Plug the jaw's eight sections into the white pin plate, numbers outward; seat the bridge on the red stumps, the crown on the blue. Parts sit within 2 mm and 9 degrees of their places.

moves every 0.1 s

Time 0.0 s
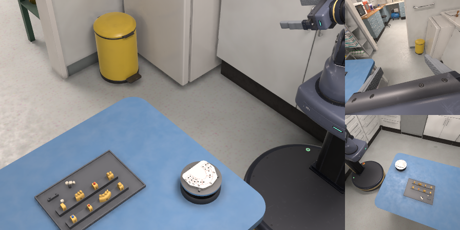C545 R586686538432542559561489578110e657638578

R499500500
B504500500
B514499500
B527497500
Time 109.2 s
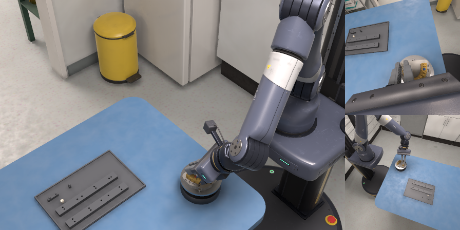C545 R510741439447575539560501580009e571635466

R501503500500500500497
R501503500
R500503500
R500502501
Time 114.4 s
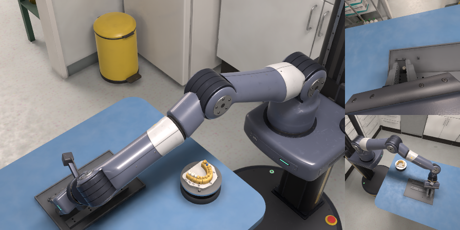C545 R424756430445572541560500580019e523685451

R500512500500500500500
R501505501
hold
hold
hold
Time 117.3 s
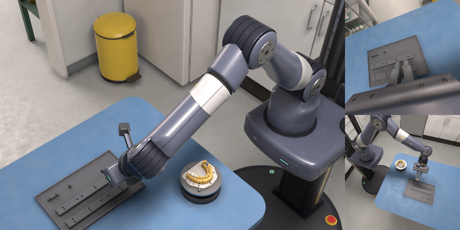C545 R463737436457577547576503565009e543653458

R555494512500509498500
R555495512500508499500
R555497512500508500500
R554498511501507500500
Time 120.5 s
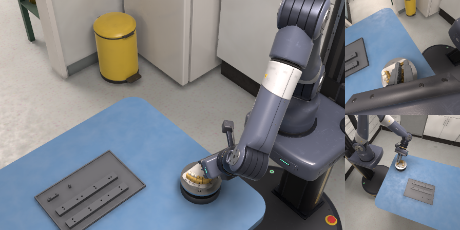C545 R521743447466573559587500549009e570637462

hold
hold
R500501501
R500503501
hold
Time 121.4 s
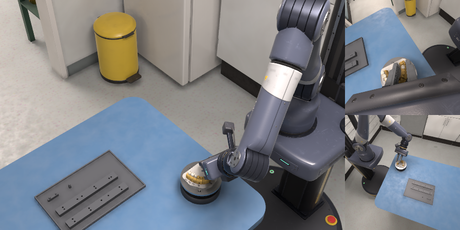C545 R522743447466573560587500549024e570638461

hold
R499499501
R500493501
R500487500
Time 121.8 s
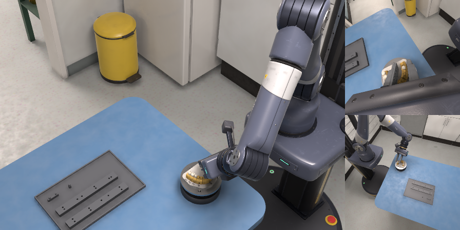C545 R521742447466573560587500549024e570637462

R501481498
R503476495
R508468488
R512462481
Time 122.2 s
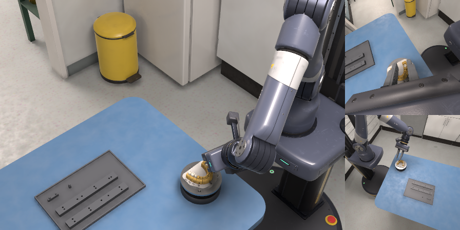C545 R523732444466573559587501549024e574634466

R513464478
R512470480
R507483488500500500500
hold
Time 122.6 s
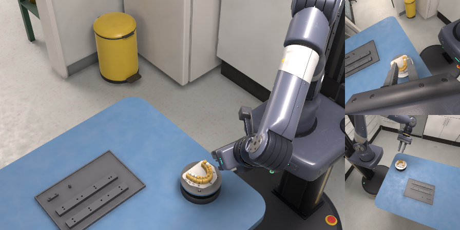C545 R528719435466573559587501549024e577633467

hold
hold
hold
hold
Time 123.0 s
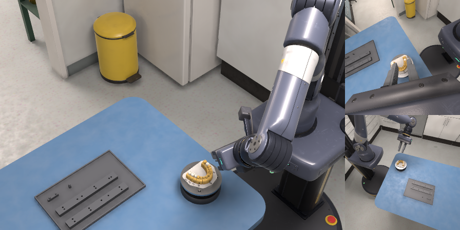C545 R528719435466573559587501549024e577633467

hold
hold
R500499501
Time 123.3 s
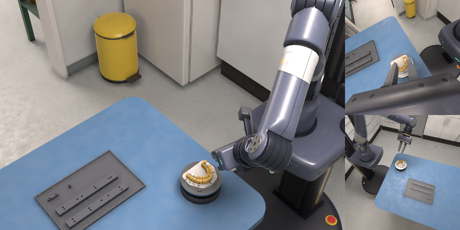C545 R528719435466573559587501549024e577633467

done
